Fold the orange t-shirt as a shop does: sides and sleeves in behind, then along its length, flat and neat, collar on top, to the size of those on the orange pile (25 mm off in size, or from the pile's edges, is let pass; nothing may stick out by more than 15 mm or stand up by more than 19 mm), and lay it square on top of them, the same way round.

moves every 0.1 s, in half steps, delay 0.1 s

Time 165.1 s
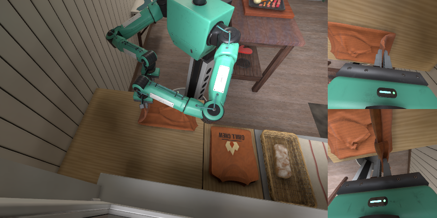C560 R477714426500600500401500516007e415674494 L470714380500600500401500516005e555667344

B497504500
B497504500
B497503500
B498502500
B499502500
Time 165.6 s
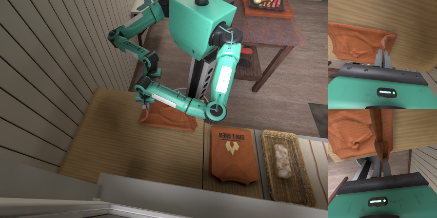C560 R480714426500600500401500516007e419674493 L473714379500600500401500516005e559667343

hold
hold
hold
hold
hold
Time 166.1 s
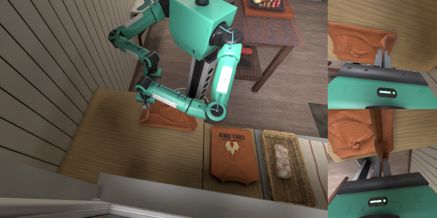C560 R480714425500600500401500516007e419674493 L473715379500600500401500516005e559667343

hold
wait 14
R512498500e502492490 L512498500
R523498498500500502500e502484480 L525498499500500502500
R531498496e504476470 L531498496
R535500497500500502500e508484469 L535500497502500502500
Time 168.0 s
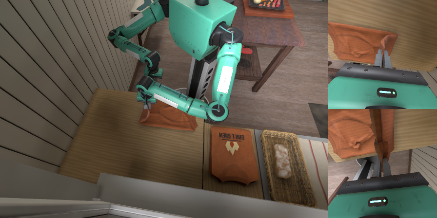C560 R483715425499600500401499516007e419671489 L476715379499600499401499516005e563667342

R537500497502500502500 L537500497502500502500
R542500496502500502500 L540500496502500502500
R544502495499500504500 L544500495499500504500
R546502495499500504500 L548502495
R550502496e523488458 L550502496502500502500
